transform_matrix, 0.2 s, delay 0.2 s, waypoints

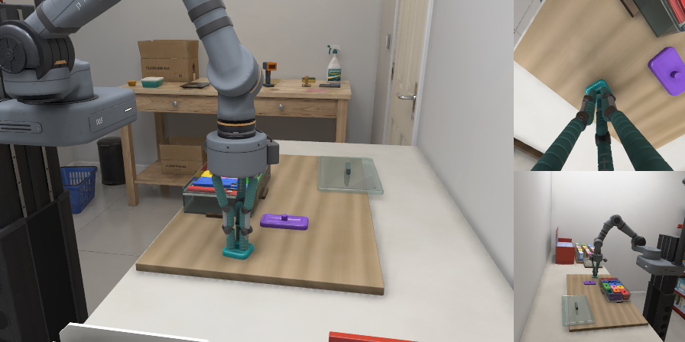R 485 -159 38, 0 0 -100, 3 100 0, 11. Base. Camera 644 -830 409, -17 93 -33, 98 18 0
matrix: -1.000 0.028 -0.001 0.485 0.028 1.000 -0.001 -0.159 0.001 -0.001 -1.000 0.038; gripper: 0.011
base: 0.000 0.000 0.000

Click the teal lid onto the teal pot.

matrix: -1.000 0.030 -0.005 0.481 0.030 1.000 0.005 -0.139 0.005 0.005 -1.000 0.078; gripper: 0.000
base: 0.000 0.001 0.000
